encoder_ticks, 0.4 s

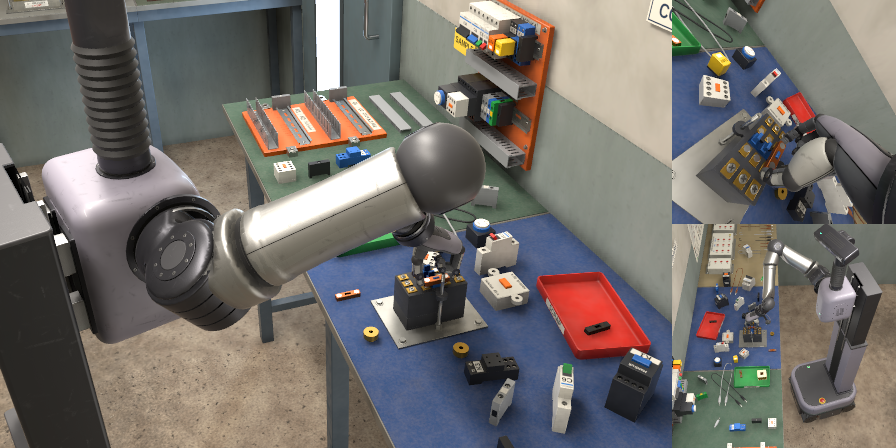R joints 128 32 39 123 60 58 -67, 478 -95 92, 0 0 -100, 97 -25 0, 25, tips 13 13 104, 12 65 105, 6 37 57, -9 34 52. Torso joints 801. Base. Camera -148 -757 792, 46 70 -55, 83 -55 0
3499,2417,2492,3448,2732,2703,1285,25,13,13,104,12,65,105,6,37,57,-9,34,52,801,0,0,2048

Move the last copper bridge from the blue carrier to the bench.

3511,2420,2495,3451,2746,2705,1275,10,14,26,102,14,51,103,6,37,54,-9,35,48,801,0,0,2048
